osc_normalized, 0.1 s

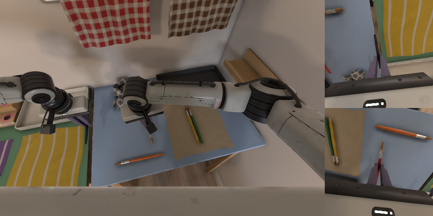R 422 62 47, 18 -1 -98, -27 96 -6, 11. L 415 306 62, 16 4 -99, -22 98 0, 11. Base. Head 0 56. Camera 141 0 575, 56 0 -83, 0 -100 0

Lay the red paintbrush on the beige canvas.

[0.004, -0.104, 0.005, -0.053, -0.008, -0.010, 0.91, 0.000, 0.000, 0.000, 0.000, 0.000, 0.000, 0.91, 0.000, 0.000, 0.000, 0.000, 0.000]
